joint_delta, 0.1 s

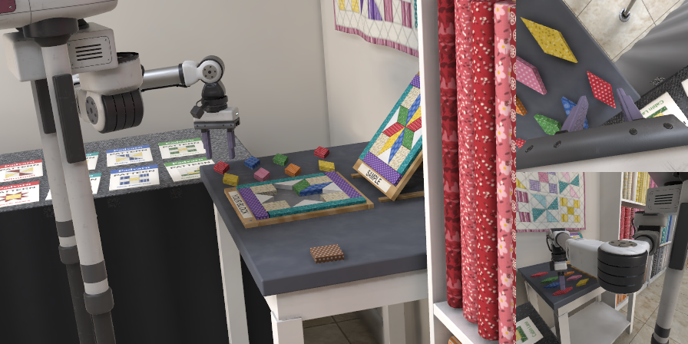R joints -101 87 88 126 91 93 104, 545 241 43, 0 0 -100, -78 62 0, 53. Torso joints 583. Base. Camera -121 -1822 619, 33 90 -28, 92 -37 -9

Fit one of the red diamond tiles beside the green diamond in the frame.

R498496509500509495502500 B500500500
